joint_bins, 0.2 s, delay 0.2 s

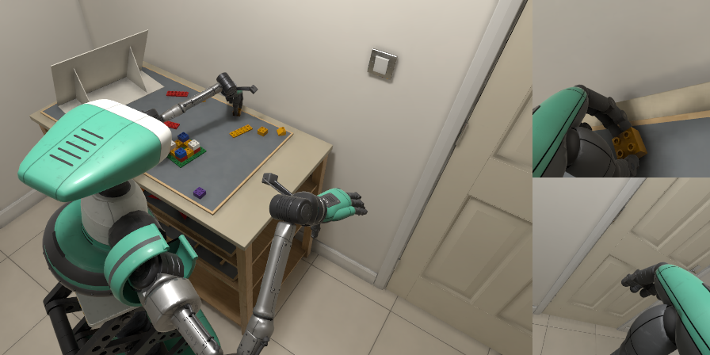R joints 136 92 -83 122 -96 79 -149, 469 -356 330, 27 0 -96, 96 1 27, 96, tips 15 -12 123, 21 106 124, 4 106 125, -13 107 122, -28 104 102. L joints 75 36 -37 50 23 -75 47, 709 465 32, -1 0 -100, -69 -72 0, 27, tips 15 -24 124, 23 -66 125, 6 -67 125, -10 -40 65, -21 -39 59. Torso joints 173. Base. Camera 0 -722 1071, 41 55 -73, 82 -58 2

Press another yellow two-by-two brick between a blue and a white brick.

128 128 128 128 128 128 128 255 128 128 128 128 128 128 128 128 128 128 128 128 128 128 128 130 128 129 129 128 125 127 30 128 128 128 127 129 128 128 129 128 128 128 127 128 128 128 128 128 128 128
